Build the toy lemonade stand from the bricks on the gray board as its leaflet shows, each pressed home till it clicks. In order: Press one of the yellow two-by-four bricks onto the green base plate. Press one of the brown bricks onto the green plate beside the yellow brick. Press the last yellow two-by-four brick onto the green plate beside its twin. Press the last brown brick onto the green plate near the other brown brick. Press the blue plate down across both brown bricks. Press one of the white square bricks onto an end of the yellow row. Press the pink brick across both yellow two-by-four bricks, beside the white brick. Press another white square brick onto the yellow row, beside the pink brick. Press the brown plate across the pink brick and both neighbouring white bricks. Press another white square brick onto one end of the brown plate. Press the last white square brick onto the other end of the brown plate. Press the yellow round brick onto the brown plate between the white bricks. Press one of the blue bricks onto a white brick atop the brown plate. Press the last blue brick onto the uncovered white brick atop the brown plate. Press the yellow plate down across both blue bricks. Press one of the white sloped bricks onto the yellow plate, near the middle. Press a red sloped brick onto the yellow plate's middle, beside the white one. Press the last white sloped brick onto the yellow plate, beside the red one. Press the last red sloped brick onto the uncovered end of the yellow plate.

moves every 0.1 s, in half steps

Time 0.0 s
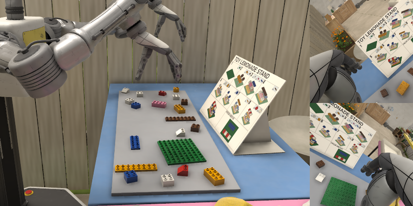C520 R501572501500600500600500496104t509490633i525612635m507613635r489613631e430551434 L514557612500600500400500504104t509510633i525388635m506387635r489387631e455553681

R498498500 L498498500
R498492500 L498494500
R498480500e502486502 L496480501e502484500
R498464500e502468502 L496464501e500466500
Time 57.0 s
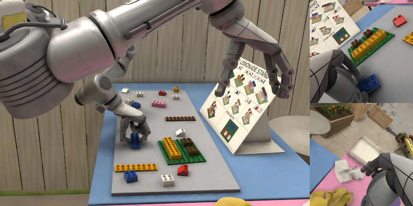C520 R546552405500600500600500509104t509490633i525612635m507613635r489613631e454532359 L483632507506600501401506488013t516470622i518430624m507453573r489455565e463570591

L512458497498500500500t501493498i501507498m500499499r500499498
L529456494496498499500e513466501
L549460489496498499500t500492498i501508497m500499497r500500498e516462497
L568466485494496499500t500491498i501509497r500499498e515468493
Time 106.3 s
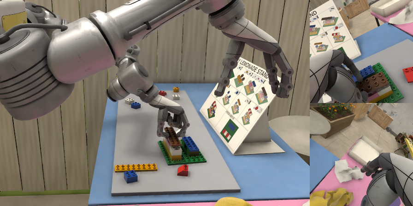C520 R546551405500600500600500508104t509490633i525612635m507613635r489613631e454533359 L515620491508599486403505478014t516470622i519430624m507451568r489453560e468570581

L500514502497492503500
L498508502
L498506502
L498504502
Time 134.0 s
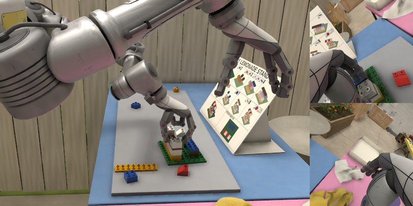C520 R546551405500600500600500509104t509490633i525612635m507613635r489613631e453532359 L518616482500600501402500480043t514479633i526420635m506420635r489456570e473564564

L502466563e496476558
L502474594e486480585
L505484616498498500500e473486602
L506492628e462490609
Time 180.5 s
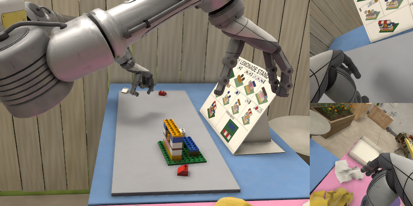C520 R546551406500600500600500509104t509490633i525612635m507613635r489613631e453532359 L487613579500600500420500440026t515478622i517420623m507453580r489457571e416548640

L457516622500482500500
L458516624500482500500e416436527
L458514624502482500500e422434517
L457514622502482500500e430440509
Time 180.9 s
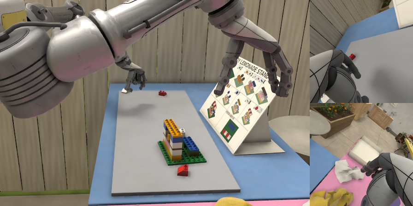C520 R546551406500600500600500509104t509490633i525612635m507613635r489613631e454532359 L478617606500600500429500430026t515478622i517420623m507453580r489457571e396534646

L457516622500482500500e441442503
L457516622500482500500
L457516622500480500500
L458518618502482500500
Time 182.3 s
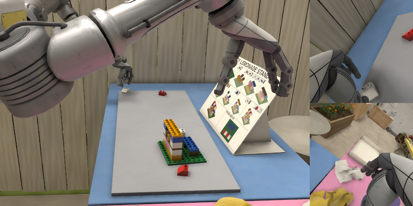C520 R546551406500600500600500509104t509490633i525612635m507613635r489613631e454532359 L461626657500600500449500414026t515478622i517420623m507453580r489457571e380519646

hold
L499498496
hold
hold
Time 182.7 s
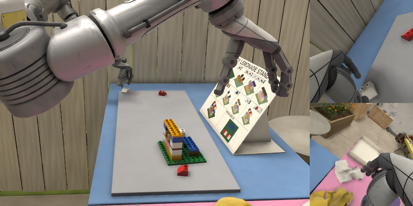C520 R546551406500600500600500508104t509490633i525612635m507613635r489613631e454532359 L461626656500600500449500414026t515478622i517420623m507453580r489457571e380519646

L498518500502500498500
L498536500
L498538500
L498530500t500499500i500502500
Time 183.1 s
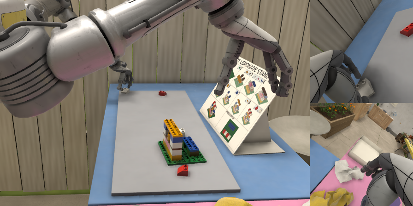C520 R546551406500600500600500508104t509490633i525612635m507613635r489613631e454532359 L462632657500600500449501414026t515478622i517420623m507453580r489457571e381524647

L498518498t501495500i500505500
L498506498t501492500i500508500
Lt502490500i501510500
Lt500499500i500501500
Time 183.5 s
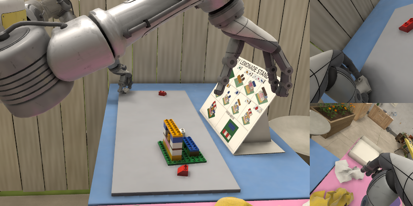C520 R546551406500600500600500509104t509490633i525612635m507613635r489613631e454532359 L461635656500600500449501414015t516471622i517427624m507453580r489457571e382526647

Lt500497499i501503499m500500498r500500499
Lt500494498i501506497m500500496r500500497
Lt500493498i501508497
L498490498t500492499i501508498m500500497r500500497
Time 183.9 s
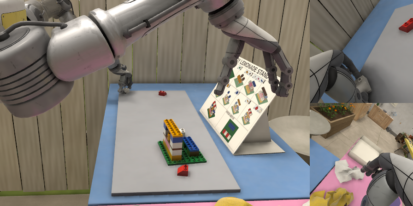C520 R546551406500600500600500508104t509490633i525612635m507613635r489613631e454532359 L461635656500600500449501414014t516471622i518429623m507453577r489457569e382526647

L501480494t500492498i501507498m500500497r500500497
L507470474500502500500t501492498m500500497r500500497
L514462450498508500500t501491497m500500497r500500497
L526460421498512500500t501491497m500500497r500499497
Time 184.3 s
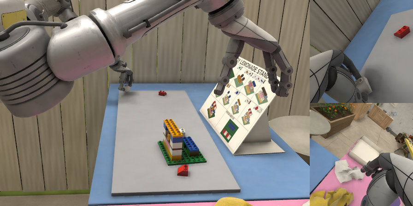C520 R546551406500600500600500508104t509490633i525612635m507613635r489613631e454532359 L463629651500600500447500415014t516471623i518430623m507452573r489457565e382523647

L535464396498516502500
L536470386498518502500t501492498m500500497r500499497e533522503
L536472386498518502500
L538474385497518503500t501492498i501506499m500499497r500499498
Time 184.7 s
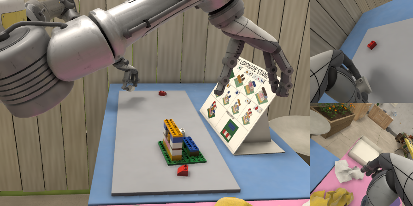C520 R546551406500600500600500508104t509490633i525612635m507613635r489613631e454532359 L471622627499600499437499422014t516471623i518430623m507452570r489455562e388527647

L538476385497518503500
L538478383496518501500
L538478383496516501500t501492497r500499499e575552488
L538478383498516502500e589552478
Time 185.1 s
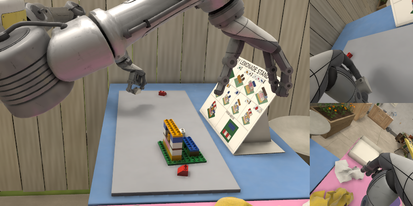C520 R546551406500600500600500508104t509490633i525612635m507613635r489613631e454533359 L480617601498600497427496431014t516471623i518430623m507451568r489454561e402538645

L538478383498518502500
L536480384498518502500
L536482384498518502500
L538480383497518503500e601536447
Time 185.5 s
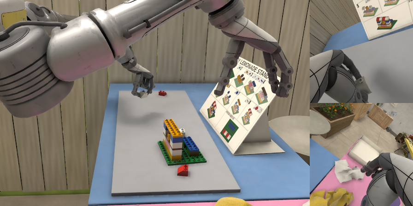C520 R546551406500600500600500508104t509490633i525612635m507613635r489613631e454532359 L487614579496600497420495440014t516471622i518430623m507451568r489454560e422550637

L538482385497518503500e601526439
L538482385498518502500e598526431
L538482385498518502500e594522424
L536482384498518500500e589516419
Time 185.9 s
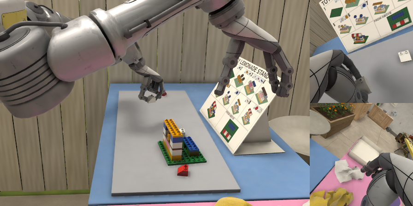C520 R546551406500600500600500508104t509490633i525612635m507613635r489613631e454532359 L497609550492600496412492454014t516471622i518430623m507451568r489454560e444555622

L536482384498518500500e582510416
L536482386498518502500
L538484385497518503500
L538488385496518501500
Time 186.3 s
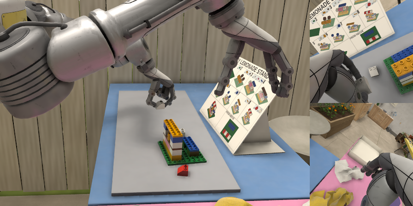C520 R546551405500600500600500508104t509490633i525612635m507613635r489613631e453532359 L506606524490599497406489466014t516471622i518430623m507451568r489454560e461557603

L537490388498518500500e555496406
L533494399498516500500e546490412
L526498414498514500500
L517508445
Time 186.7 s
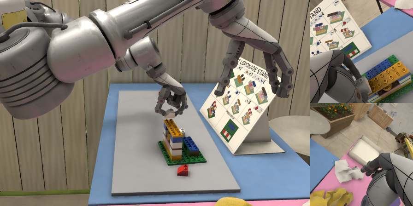C520 R546551405500600500600500508104t509490633i525612635m507613635r489613631e454532359 L513605501487599498403487478014t516471622i518430623m507451568r489454560e471555583

L509514474498504498500
L503510493
hold
hold
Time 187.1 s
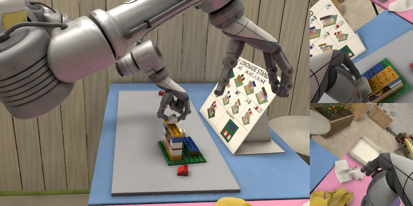C520 R546551406500600500600500509104t509490633i525612635m507613635r489613631e454532359 L514607497488599498403487480014t516471622i518430623m507451568r489454560e472557580

hold
hold
hold
L499498504
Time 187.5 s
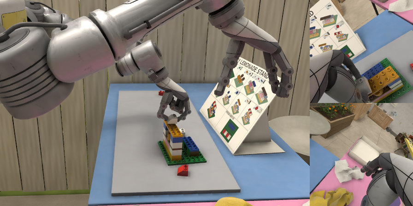C520 R546551405500600500600500508104t509490633i525612635m507613635r489613631e453532359 L514607497488599497403488480014t516471622i518430623m507451568r489454560e472557580

L497498507
hold
hold
hold
